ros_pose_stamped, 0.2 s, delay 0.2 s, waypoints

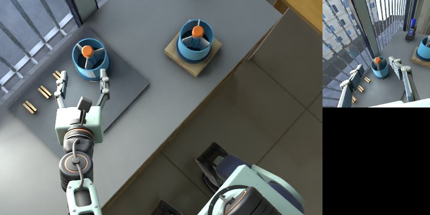R 522 -3 1028, 58 -58 -57, -71 -70 0, 80. Base. Camera 231 83 2144, 9 -14 -99, -75 -66 2
pose: {position: {x: 0.5219, y: -0.0031, z: 1.0280}, orientation: {x: 0.818, y: -0.341, z: 0.428, w: 0.178}}
gripper: {position: 0.0797}
base: {forward: 0.0000, left: 0.0000, turn_left: 0.000}

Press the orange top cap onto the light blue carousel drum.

finished: true
